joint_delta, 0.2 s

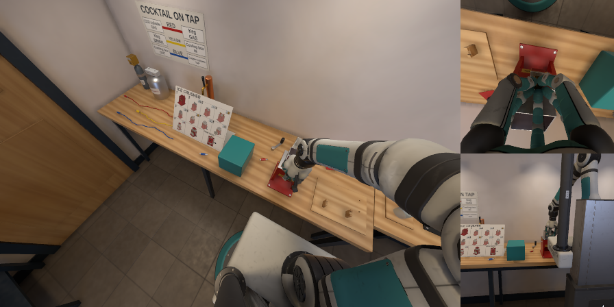R joints -23 1 138 -6 33 -18, 411 136 197, 15 0 -99, 68 72 11, 14, tips 0 -14 146, 14 -5 147, 7 17 148, -6 11 145, -13 -3 146. Torso joints 706. Base. Camera 2 223 840, 48 28 -83, 50 -87 0

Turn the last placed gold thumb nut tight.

R503504499504500768498t500500501i499501499m501494499r498500502l499497502 B500500500
